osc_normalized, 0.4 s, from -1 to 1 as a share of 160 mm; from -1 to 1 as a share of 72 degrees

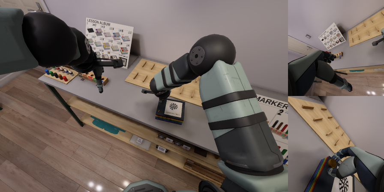R 556 -214 870, -1 1 -100, 78 -62 -2, 27, tips 11 20 104, 21 60 105, 5 59 105, -8 34 53. L 476 62 1152, 0 0 -100, -100 0 0, 81, tips 13 10 103, 18 -89 104, 3 -89 105, -11 -90 102. Base. Camera 130 -16 1457, 62 -13 -77, -21 -98 0

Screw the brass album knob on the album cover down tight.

[0.015, -0.002, 0.006, 0.000, 0.000, 0.000, 0.85, 0.002, 0.027, -0.005, 0.003, -0.024, -0.004, 0.000, -0.022, -0.005, 0.000, 0.000, 0.000, -0.002, 0.000, 0.001, 0.000, 0.000, 0.000, -1.00, 0.000, 0.000, 0.000, 0.000, 0.000, 0.000, 0.000, 0.000, 0.000, 0.000, 0.000, 0.000, 0.000, 0.000, 0.000]
